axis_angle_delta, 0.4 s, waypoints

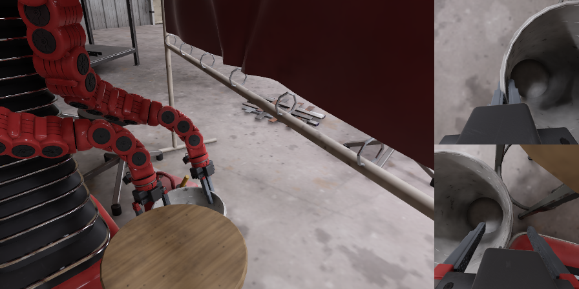R 286 277 333, 28 4 -96, 16 -99 1, 80. L 261 503 299, 37 4 -93, 14 -99 1, 6. Camera 894 -14 978, -66 57 -48, 65 76 0

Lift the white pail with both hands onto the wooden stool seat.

right position: 0.7 0.1 -3.5; rotation: 0.43 0.90 -0.07 0.7; gripper: 5.2
left position: 0.0 0.0 0.0; rotation: 0.65 -0.51 -0.56 0.7; gripper: 0.0
